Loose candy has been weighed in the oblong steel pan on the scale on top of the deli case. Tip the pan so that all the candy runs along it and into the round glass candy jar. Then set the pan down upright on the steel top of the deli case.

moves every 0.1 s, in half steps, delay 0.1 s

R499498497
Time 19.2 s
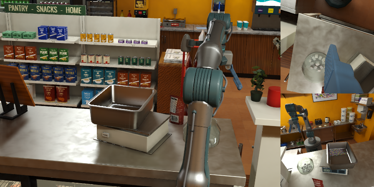C520 R571619578500600499401500513090e545585492

R486498503500504500500
R467498512500510500500
R440498525502518501500
R417500536502526501493
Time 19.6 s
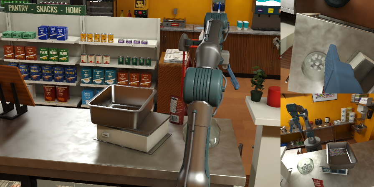C520 R565619581500600500402500519090e545585493

R400502545503530502500
R390506550503534502494
R387506551503536502500
R387510551503536502493
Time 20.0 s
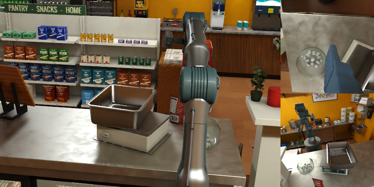C520 R544621591500600501409500542077e542587501

R389512552504536505500
R389514552504538505494
R389514552504538505500
R389518552502540504494
